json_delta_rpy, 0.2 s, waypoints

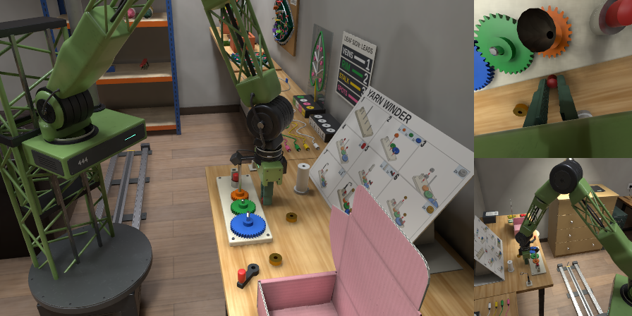R 781 33 3, 0 0 -100, -64 77 0, 17. Base. Camera 1128 -697 580, -45 75 -48, 86 51 0

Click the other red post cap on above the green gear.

{"arm": {"position": {"x": -0.5, "y": -1.0, "z": 15.8}, "rotation": {"roll": 0.1, "pitch": -0.2, "yaw": 4.0}, "grip": 0.09}}
